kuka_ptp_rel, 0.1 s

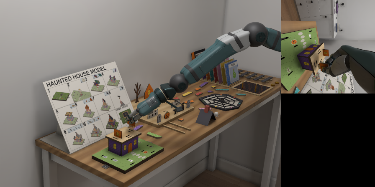R joints 36 65 63 -5 -55, 701 -490 926, 10 -69 -72, 99 9 6, 0, tips 15 39 124, 20 53 126, 5 53 126. Torso joints 674. Base. Camera 1899 501 1620, -73 -58 -35, -63 77 3

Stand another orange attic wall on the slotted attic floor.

PTP_REL {A1 -0.15, A2 0.86, A3 -1.27, A4 0.41, A5 0.08}
